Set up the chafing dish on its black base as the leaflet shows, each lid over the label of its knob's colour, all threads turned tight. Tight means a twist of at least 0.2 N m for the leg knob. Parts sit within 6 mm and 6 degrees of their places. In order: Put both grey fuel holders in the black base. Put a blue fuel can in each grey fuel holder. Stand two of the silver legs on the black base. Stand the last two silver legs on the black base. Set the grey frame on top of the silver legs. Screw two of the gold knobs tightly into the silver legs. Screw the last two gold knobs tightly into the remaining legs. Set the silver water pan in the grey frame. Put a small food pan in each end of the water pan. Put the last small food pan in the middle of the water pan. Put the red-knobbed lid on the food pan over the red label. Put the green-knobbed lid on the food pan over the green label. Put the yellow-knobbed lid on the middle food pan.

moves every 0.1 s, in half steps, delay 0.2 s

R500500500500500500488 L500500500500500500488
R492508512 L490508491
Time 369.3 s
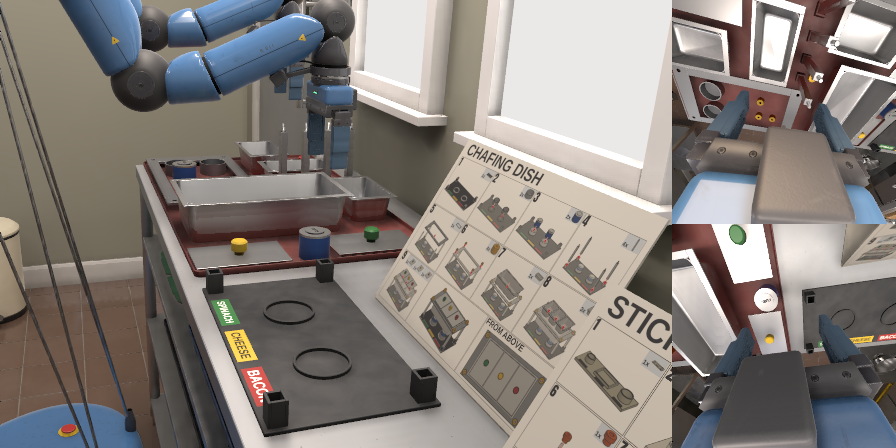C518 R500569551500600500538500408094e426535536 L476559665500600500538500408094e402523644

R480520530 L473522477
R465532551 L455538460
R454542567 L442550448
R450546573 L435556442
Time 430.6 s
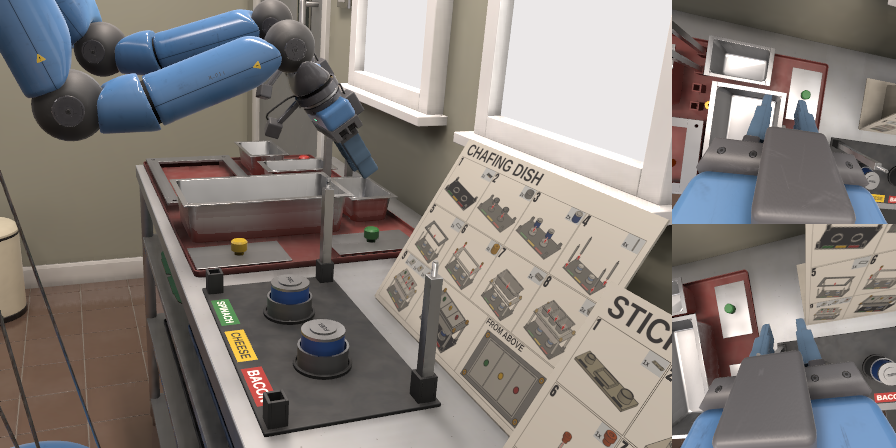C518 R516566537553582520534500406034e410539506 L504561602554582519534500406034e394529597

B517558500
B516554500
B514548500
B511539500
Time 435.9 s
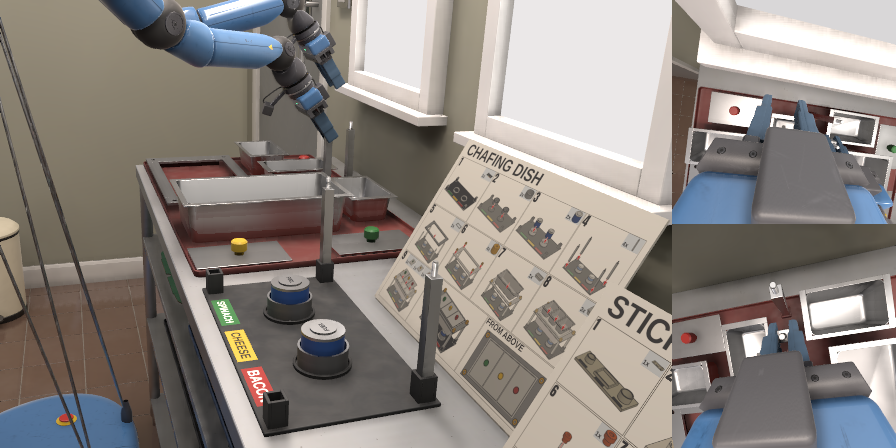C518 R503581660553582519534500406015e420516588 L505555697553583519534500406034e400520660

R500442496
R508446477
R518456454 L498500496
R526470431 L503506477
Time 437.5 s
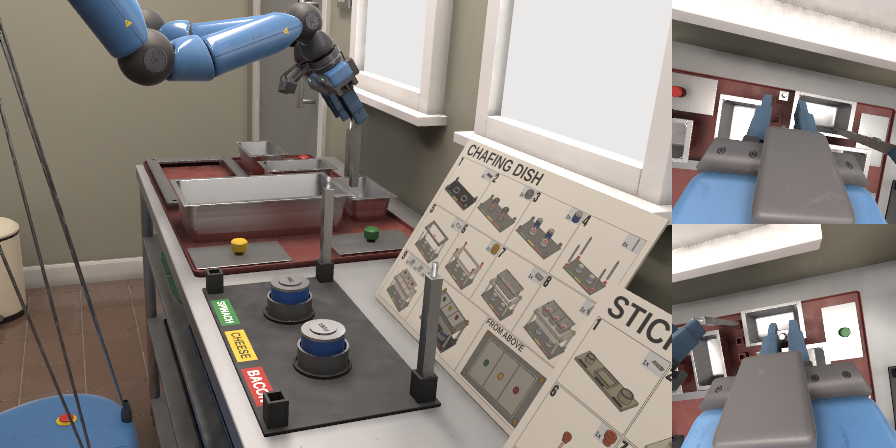C518 R517562620553582520534500406015e420529566 L510569662553583520535500406034e399523644

hold
L510510504
L524524510500498500500
R500498500 L526534511
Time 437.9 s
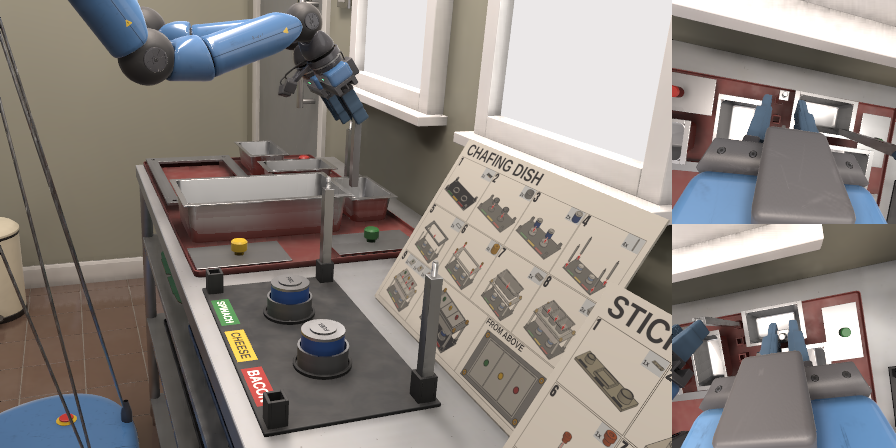C518 R517562620553582519534500406015e420529566 L510570662553583520535500406034e399523644

L521536509500498500500
L511534506
L503528501
L497516499
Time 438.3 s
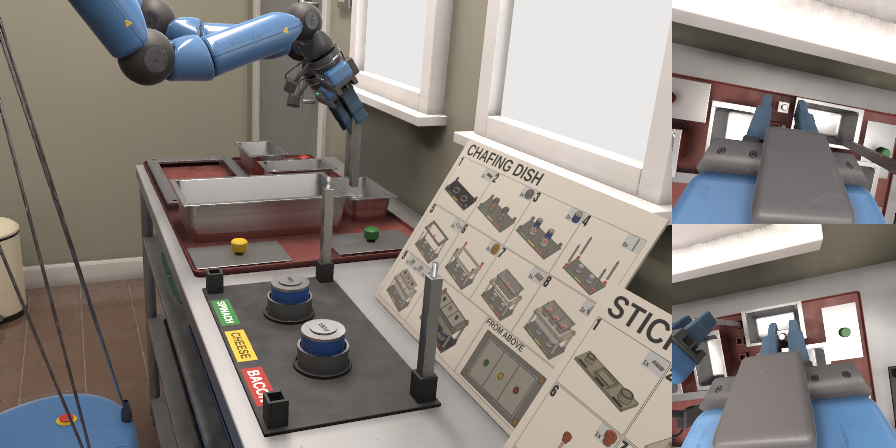C518 R518562620553582519534500406015e420529566 L515578665552583520537500407034e406517645

hold
hold
L500498500502500499473
hold
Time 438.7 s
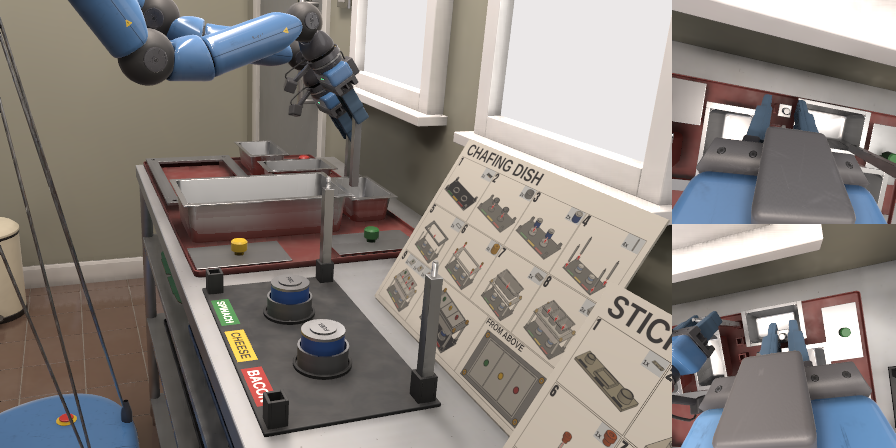C518 R517562620553582519534500406015e420529566 L515581665553583520537500407034e406516645

L500500500500500500500
hold
hold
hold
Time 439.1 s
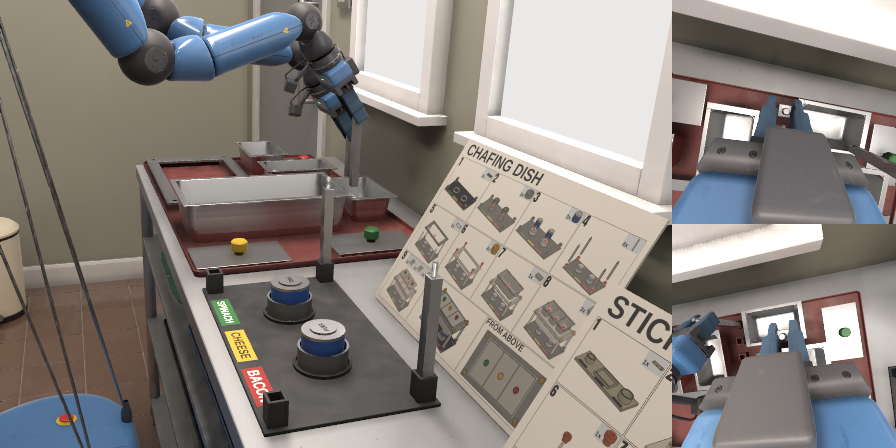C518 R517562620553582519534500406015e420529566 L515581665553582521537500407016e406516645

R498496496 L498494501
R498482479 L498480501
R497470456 L499462498
R494472427 L493452488
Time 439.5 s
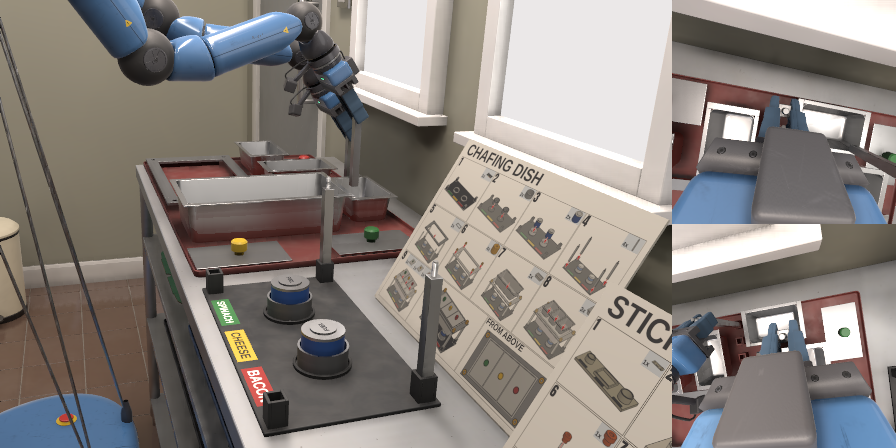C518 R517561618553582519534500406015e420530565 L515580665553582521537500407015e406517645

R493482404500502500500 L483446475
R492492393 L473440455
R493496388 L465436441500502500500
R494498390 L461446432
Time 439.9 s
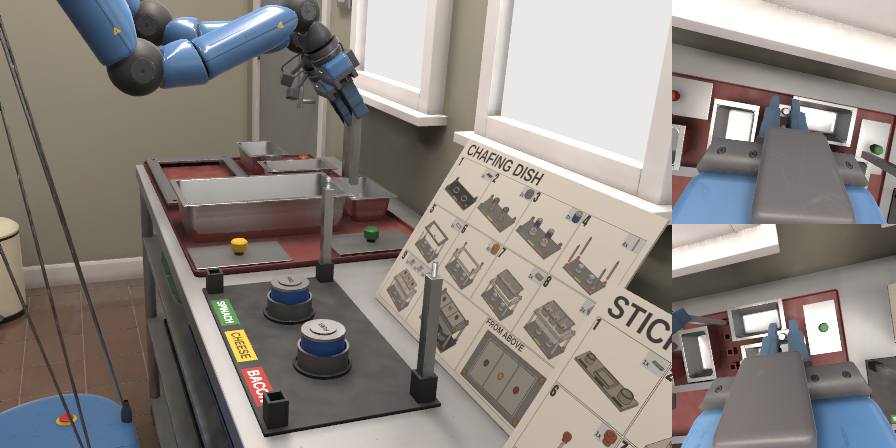C518 R516557599553582519534500406015e416534556 L512568660553582521537500407015e401522643

R492498393 L457460427
R492500393 L455474421500502500500
R494500392 L450486417
R494500392 L449492413
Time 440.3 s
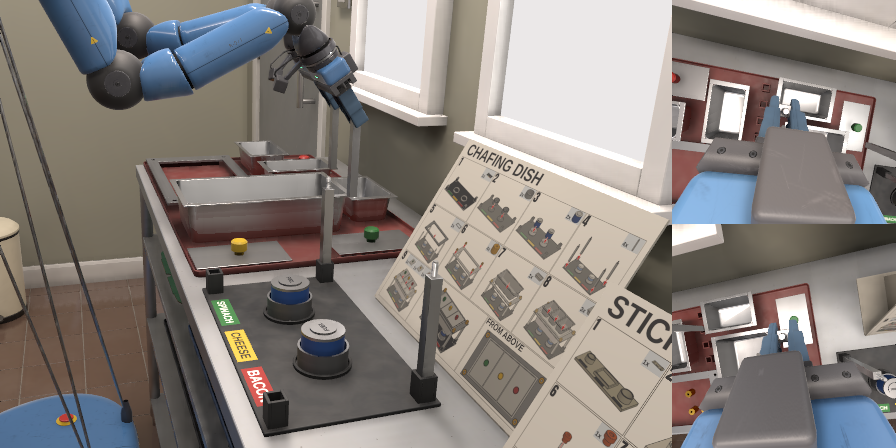C518 R515557575553582520534500406015e411538546 L503559644553582520535500406015e394528636

R492498393 L448492411500502500500
R492498393 L449492413
R492500393 L450492415
R494500392 L450492417500502500500
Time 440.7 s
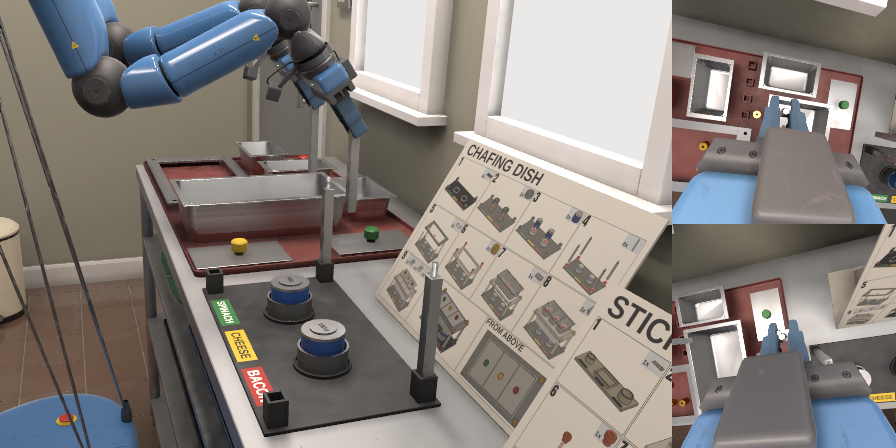C518 R513557551553582520534500406015e408539538 L491557625553582520534500406015e385532630

R494500392 L452492420
R493506395 L461494438
R494512403498502501500 L474496457
R495520426 L486498477
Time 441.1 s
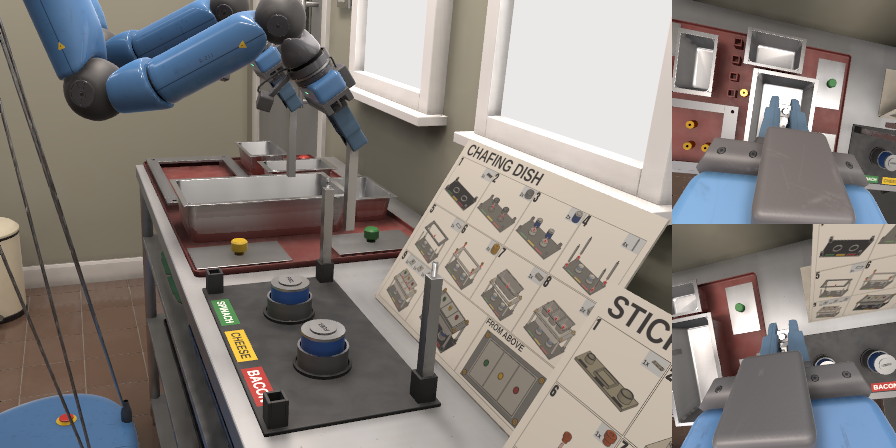C518 R512557530553582520534501406015e408539533 L482556609553582519533500406015e381534625

R496526454
R498518479
hold
hold
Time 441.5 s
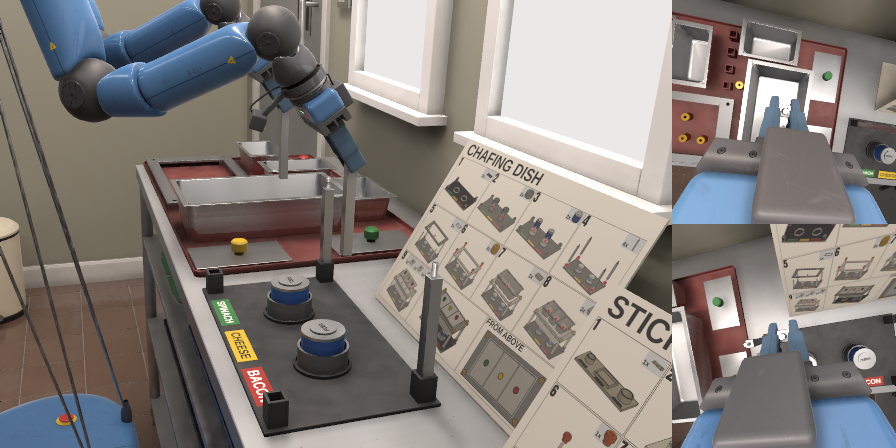C518 R511562515553583519533500406015e408539528 L480555605553582519533500406015e379535623

hold
hold
B498498500
B496494500
B493489500
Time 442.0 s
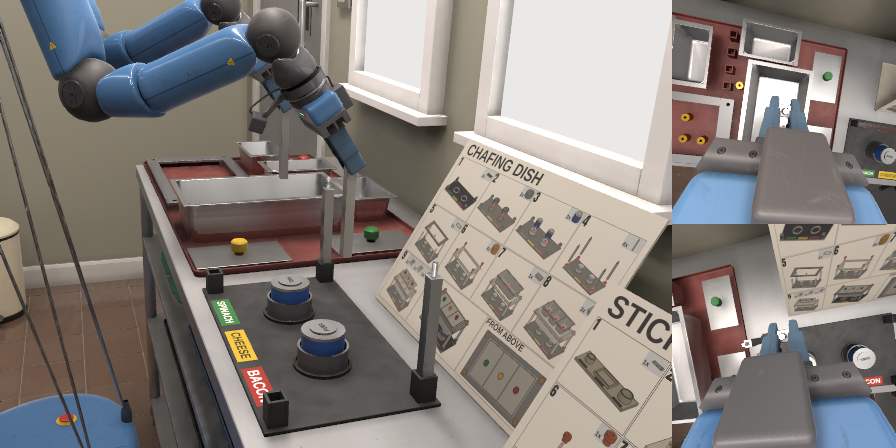C518 R511562515553583518533500406015e408539528 L480555605553582519533500406015e379534623

B490484500
B486480500
B484476500
B482473500
